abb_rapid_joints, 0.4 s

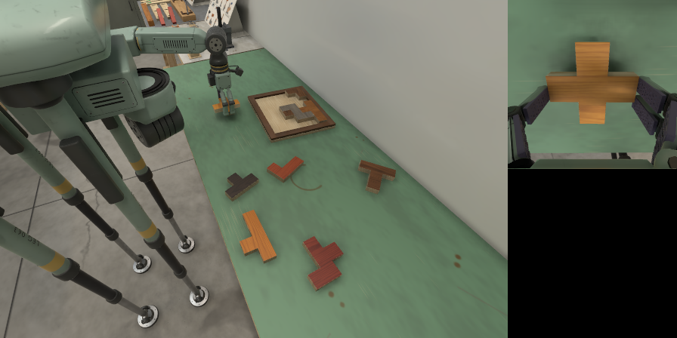R joints -112 101 84 130 78 87 -17, 479 258 48, 0 1 -100, -2 -100 -1, 107. Torso joints 561. Base. Camera 270 -562 598, 24 62 -75, 92 -39 -2
MoveAbsJ [-112.0,101.4,84.0,130.5,78.0,87.1,-17.4], vmax, fine, tool0;
g_MoveTo 106.7;
Set_torso [560.5];
Set_base [0.0,0.0,0.0];

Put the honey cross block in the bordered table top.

MoveAbsJ [-104.2,103.6,77.9,128.6,80.8,86.5,-4.6], vmax, fine, tool0;
g_MoveTo 97.2;
